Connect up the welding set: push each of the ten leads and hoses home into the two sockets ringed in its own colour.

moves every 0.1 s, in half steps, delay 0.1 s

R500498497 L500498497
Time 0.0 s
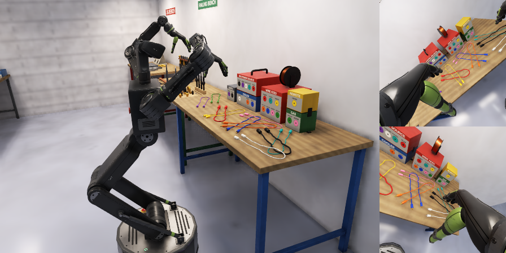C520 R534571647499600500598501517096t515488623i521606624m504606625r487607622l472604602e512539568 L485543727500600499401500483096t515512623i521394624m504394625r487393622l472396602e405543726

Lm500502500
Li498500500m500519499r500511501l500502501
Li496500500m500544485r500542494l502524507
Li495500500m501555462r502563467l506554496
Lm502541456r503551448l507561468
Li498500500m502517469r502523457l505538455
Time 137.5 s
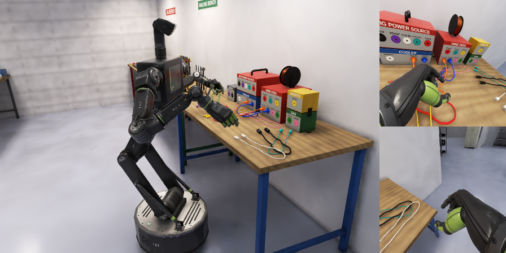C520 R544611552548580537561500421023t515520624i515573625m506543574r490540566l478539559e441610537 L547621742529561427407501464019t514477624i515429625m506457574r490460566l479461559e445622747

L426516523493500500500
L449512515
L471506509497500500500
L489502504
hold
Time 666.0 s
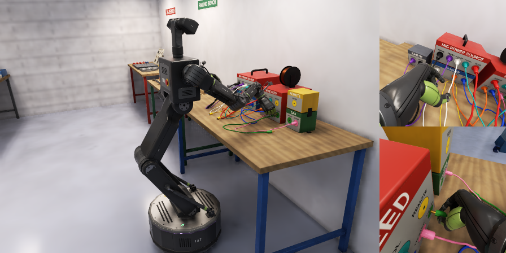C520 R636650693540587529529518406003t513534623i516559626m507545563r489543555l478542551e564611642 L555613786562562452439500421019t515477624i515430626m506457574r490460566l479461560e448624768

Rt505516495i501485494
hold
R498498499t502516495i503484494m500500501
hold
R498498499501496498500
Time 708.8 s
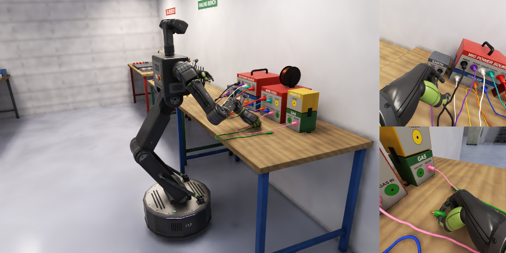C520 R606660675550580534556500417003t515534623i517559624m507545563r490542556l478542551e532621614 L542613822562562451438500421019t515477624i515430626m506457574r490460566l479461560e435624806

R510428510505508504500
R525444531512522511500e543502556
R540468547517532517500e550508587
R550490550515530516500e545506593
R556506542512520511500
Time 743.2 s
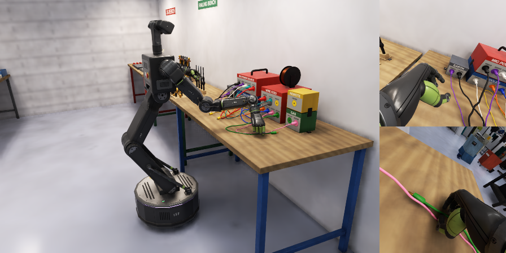C520 R605666644511599500503500400009t517530606i518564608m506544574r490540566l479539560e522623680 L520613853562562451438500422019t515477624i515430626m506457574r490460566l479461560e413624837

hold
hold
R498502499
R498504499
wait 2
Rt500505500i500495500
hold
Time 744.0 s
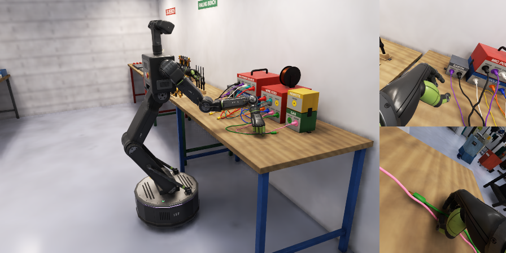C520 R605666644511599501503500400008t518531606i518564608m506544574r490540566l479539560e522624680 L520613853562562451438500422019t515477624i515430626m506457574r490460566l479461560e413624837

Ri501495500
Ri501495500
Ri501495500
Rt500497501i500495500
Ri500495500
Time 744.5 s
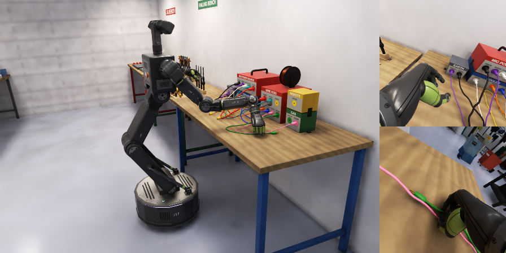C520 R605666644511599501503500400000t518535606i519556608m506543574r490540566l479539560e522624680 L520613853562562451438500422019t515477624i515430626m506457574r490460566l479461560e413624837

Ri501495499
Ri501495499
Ri501495498
Rt500502500i500498499
Rt500505498i501496497m500500498r500501498l500500498
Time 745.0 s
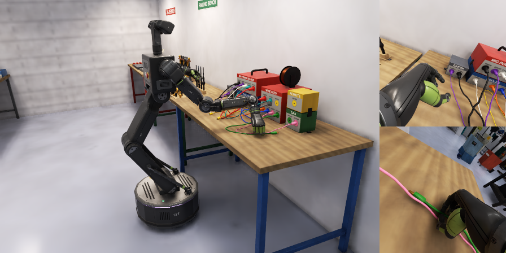C520 R605666644511599500503500400000t518532606i520551608m506543574r490540566l479539560e522624680 L520613852562562451438500422019t515477624i515430626m506457574r490460566l479461560e413624837

Rt500508497i501493495m500500497r500500497l501500497
Rt500507497i501492495m500500497
Rt500507497m500500497r500500497l501501497
Rm500500497r500500497
Rm500500497l500500498
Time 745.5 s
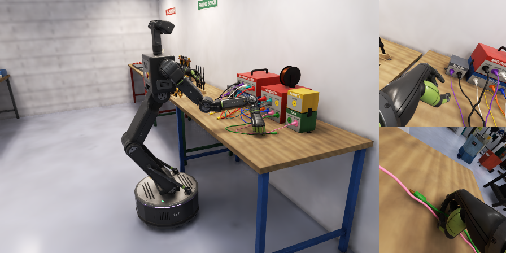C520 R605666644511599500503500400000t518535606i521552608m506544570r490540562l479540556e522624680 L520613853562562451438500422019t515477624i515430626m506457574r490460566l479461560e413624837

Rm500500497r500500497l500500498
Rm500500497l500500498
R500500497t500510496i500489493m500500497r500500497l500501498
R500494497t500511495i500488492m500500497r499501498l500501498
R500486497
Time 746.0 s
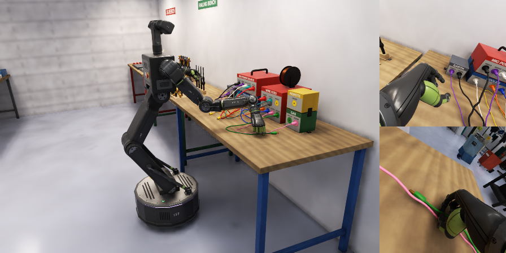C520 R605666644511599500503500400000t518535606i520552608m506544566r491540558l479540553e522624680 L520613853562562451438500422019t515477624i515430626m506457574r490460566l479461560e413624837

R498478499m500501498r500501499l500501499
R498470499r500501499
R498468499l500501499
R498474499r500501499
Rr500501499
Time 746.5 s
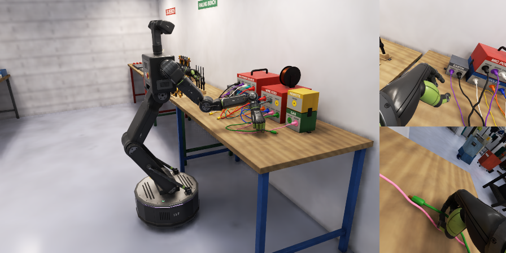C520 R605660644511599500503500400000t518535606i519552608m506545563r490542557l478542551e522623681 L520613852562562451438500422019t515477624i515430626m506457574r490460566l479461560e413624837

R498496499
Rr499501499
hold
hold
R493500490
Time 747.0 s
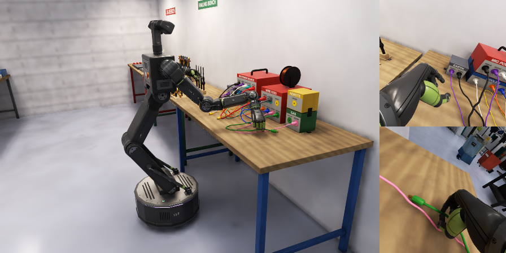C520 R605659644511599500503500400000t518535606i519552608m506545563r490543556l478542551e523623681 L520613852562562451438500422019t515477624i515430626m506457574r490460566l479461560e413624837

R487502478
R480504460501502498500
R476506442
R476506428500498497500
R482502420500494497500
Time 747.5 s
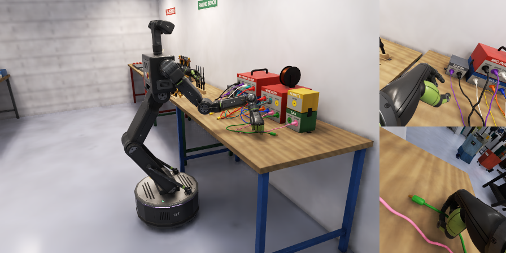C520 R601661634511599501503500400000t518535606i519552608m506545563r490543556l478542551e520625677 L520613853562562451438500422019t515477624i515430626m506457574r490460566l479461560e413624837

R488502419500492500500
R494502421500490500500
R500502433500490500500
R502504447500492500500
R503502465500494500500
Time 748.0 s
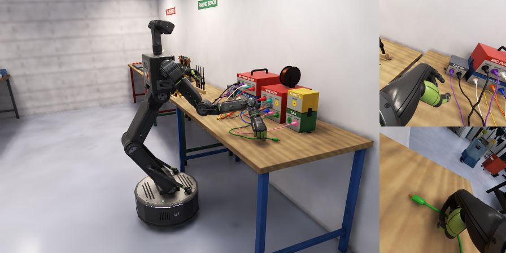C520 R599662614512599501511500401000t518535606i519552608m506545563r490543556l478542551e518624665 L520613852562562451438500422019t515477624i515430626m506457574r490460566l479461560e413624837

R503500480
R502500491500498500500
R500498497
hold
hold
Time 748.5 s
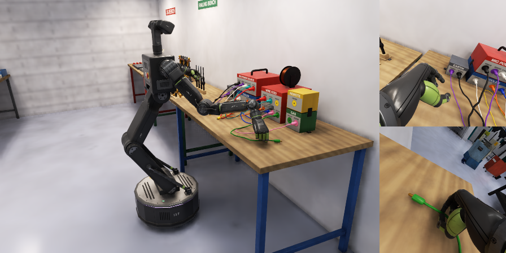C520 R600662610511599502513500401000t518535606i519552608m506545563r490543556l478542551e519622662 L520613852562562451438500422019t515477624i515430626m506457574r490460566l479461560e413624837

hold
hold
hold
R499496502
hold
hold
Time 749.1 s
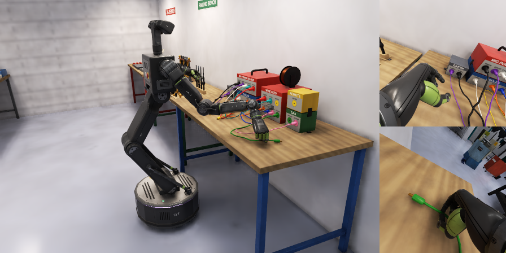C520 R600662610511599502513500401000t518535606i519552608m506545563r490543556l478542551e519622662 L520613852562562451438500422019t515477624i515430626m506457574r490460566l479461560e413624837

R497498500
hold
Rt500509495i502491493r500500501l500500501
Rt500502498i500501497m500501503r500499504l500500503
Rt499493501i498513499m500497506r500498508l500499505
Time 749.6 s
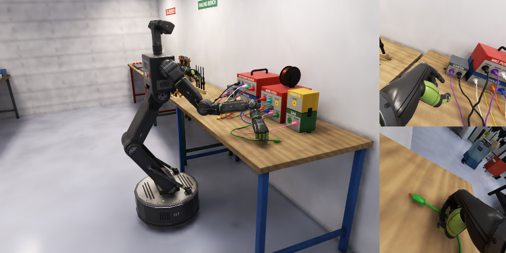C520 R600662610511599502513500401000t518535606i519552608m506545563r490543556l478542551e519623662 L520613852562562451438500422019t515477624i515430626m506457574r490460566l479461560e413624837

Rt499489502i498517500m500499506r500499505l501498504
Rt499488502i498516500l501499503
Rt500494500i499508500m500501506r500500502l500500502
Rt500499499i500502500l500500502
Ri500499500r500500502
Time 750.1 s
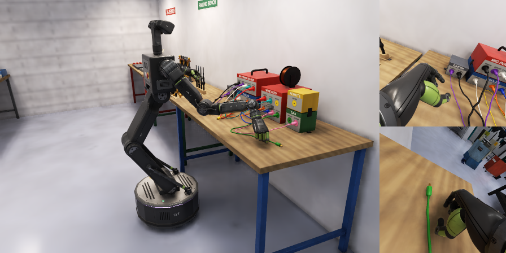C520 R600662610511599502513500401019t517523607i517571607m506543572r490541563l478541557e519623662 L520613852562562451438500422019t515477624i515430626m506457574r490460566l479461560e413624837

R498492499r500500502
R498480499l501500501
R500458500
R500434500r500499501l500499501
R498418499l500499501
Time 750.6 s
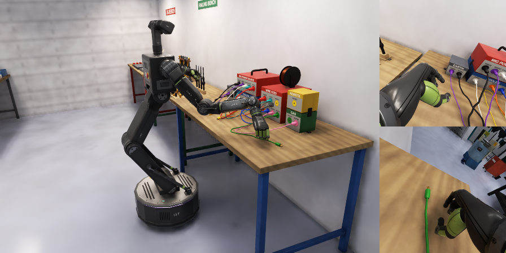C520 R600656610511599502513500401018t517524606i517570608m506544574r490541566l479540558e519622662 L520613852562562451438500422019t515477624i515430626m506457574r490460566l479461560e413624837

R498408499
R500412500
R500426500
R498446499
R498464499
